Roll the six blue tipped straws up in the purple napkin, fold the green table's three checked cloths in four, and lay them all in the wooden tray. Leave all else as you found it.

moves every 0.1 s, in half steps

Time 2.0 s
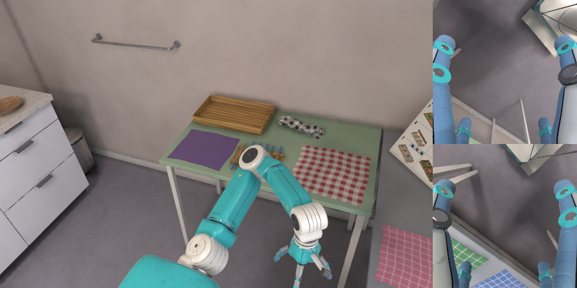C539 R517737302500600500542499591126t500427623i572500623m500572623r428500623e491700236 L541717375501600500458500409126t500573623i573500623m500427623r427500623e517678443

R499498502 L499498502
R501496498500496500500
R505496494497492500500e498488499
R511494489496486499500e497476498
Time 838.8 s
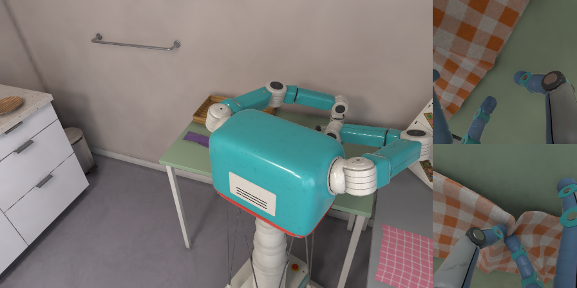C539 R604763521504600508437496577000t500494624i575500622m500508623r425500622e656695470 L619759555499600498418500558032t500522623i596500608m500477623r405500610e549690567

R498494499500504500500
R498494499500504500500
hold
hold
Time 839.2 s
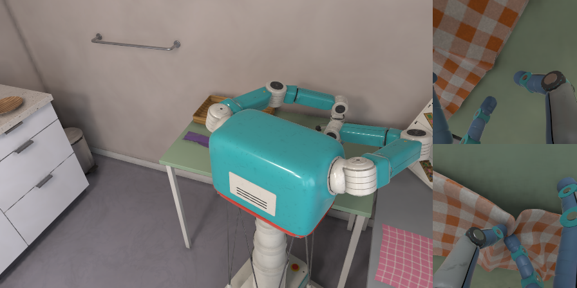C539 R604762521504600509439496579000t500494624i575500622m500508623r425500622e656695470 L619759555499600498418500558032t500522623i596500608m500477623r405500610e549690567

hold
R500502497500498500500 L498500496500498500500t500501500m500499500
R498506496 L497502490
R498508496500496500500 L495506486500498500500t500501500
R495510496500494500500 L495508484500496500500
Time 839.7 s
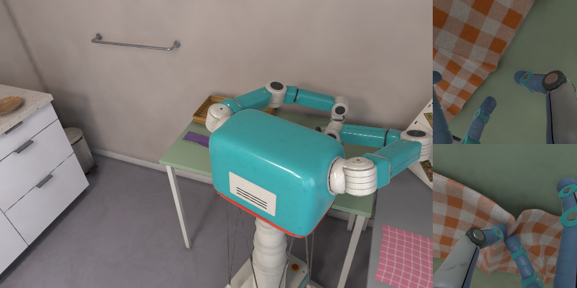C539 R604764521504600509437496577000t500494624i575500622m500508623r425500622e656696470 L619760553499600498418500557034t500523623i596500608m500476623r405500610e549690567

R496514495498494499500 L493510482
R498514496497496500500 L493510482501496498500
R500510497 L493512482
R500504497500498500500 L494516485
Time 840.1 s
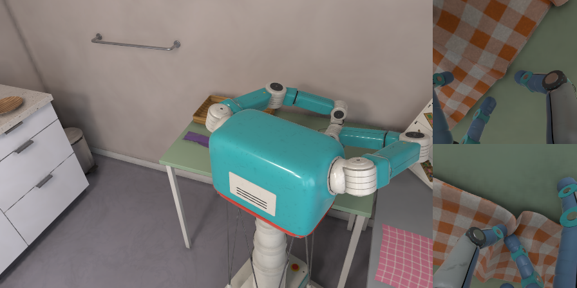C539 R604767521503600508435496576000t500494624i575500622m500508623r425500622e656698470 L617763550499600499416500554034t500524623i596500608m500476623r405500610e549692567

R497502498 L494518488
L496518492
R498498499 L498518493
L498516496
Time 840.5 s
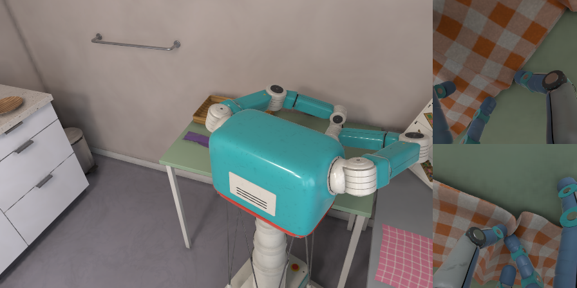C539 R604767520504600508434496575000t500494624i575500622m500508623r425500622e656698470 L617767548499600499416500554034t500524623i596500608m500476623r405500610e549695566

L498512499
L498506499
L498502499
hold
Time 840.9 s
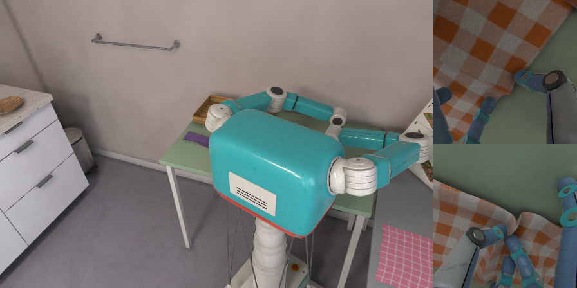C539 R604767520504600508434496575000t500494624i575500622m500508623r425500622e656698470 L617770548499600499416500554034t500524623i596500608m500476623r405500610e549696566

hold
hold
R500494497 L498498496
R501492498 L496498495500502500500
R500490500500502500500 L495498494500504500500
